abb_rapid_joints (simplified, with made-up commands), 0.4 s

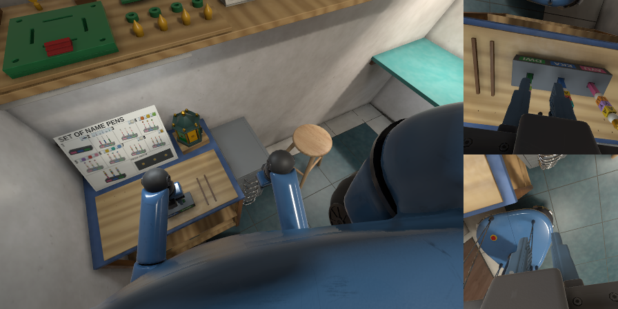R joints 9 -21 134 1 -108 -9, 311 -250 199, 10 0 -100, 0 -100 0, 28. L joints -21 -5 116 0 -111 -155, 373 102 173, -1 0 -100, -7 100 0, 28. Torso joints 768. Base. Camera 92 -24 927, 47 -18 -87, -35 -94 0
T_ROB_R: MoveAbsJ [9.3,-20.8,134.0,1.0,-107.7,-8.8], v10, fine, tool0;
T_ROB_R: g_MoveTo 27.7;
T_ROB_L: MoveAbsJ [-21.0,-5.0,115.9,0.2,-111.2,-155.1], v10, fine, tool0;
T_ROB_L: g_MoveTo 27.7;
Set_torso [767.8];
Set_base [0.0,0.0,0.0];

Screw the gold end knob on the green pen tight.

T_ROB_R: MoveAbsJ [9.3,-20.8,134.1,1.0,-107.7,-8.8], v10, fine, tool0;
T_ROB_L: MoveAbsJ [-15.7,-8.6,120.3,1.7,-112.7,-124.7], v100, fine, tool0;
Set_base [-0.1,0.1,0.0];
